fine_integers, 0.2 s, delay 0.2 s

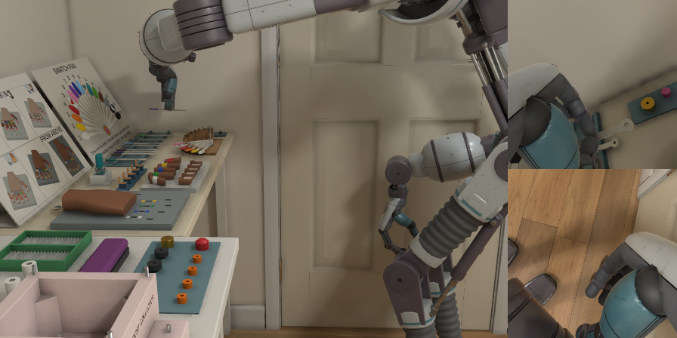R 166 -155 446, -62 -13 -77, 75 17 -63, 37, tips 21 29 153, 30 87 155, 6 87 154. L 870 168 880, 4 0 -100, -65 76 -3, 0, tips 24 -46 133, 28 -68 136, 9 -54 86. Base. Camera -383 1488 1204, 55 -79 -28, -82 -57 -2
16644,-15533,44593,-16328,-20380,7148,3737,2134,2917,15330,2965,8689,15462,597,8698,15441,86984,16784,87993,-10720,29089,-202,0,2360,-4561,13317,2750,-6846,13560,884,-5420,8573,0,0,0

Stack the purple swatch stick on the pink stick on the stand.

16625,-15526,44583,-16325,-20383,7162,3691,2154,2917,15334,2964,8686,15396,599,8707,15438,78281,19960,88597,-12898,28042,127,11,2382,-4771,13219,2810,-6739,13415,878,-5414,8611,-4,1,-1
